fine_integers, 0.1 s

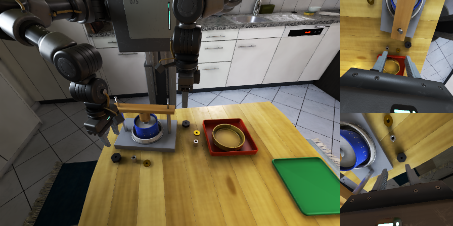R 516 -135 889, -1 1 -100, 96 -28 -1, 48. L 415 136 985, 0 0 -100, -100 7 0, 48. Base. Camera 871 104 1324, -75 -4 -66, -3 100 -3
51589,-13500,88874,-25072,-18812,16,4806,41507,13603,98466,-21357,23020,-65,4810,0,0,0

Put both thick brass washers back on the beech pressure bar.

53338,-9351,87572,-24490,-19577,-12,4806,41010,16817,94222,-21361,23007,-41,4810,4,1,0
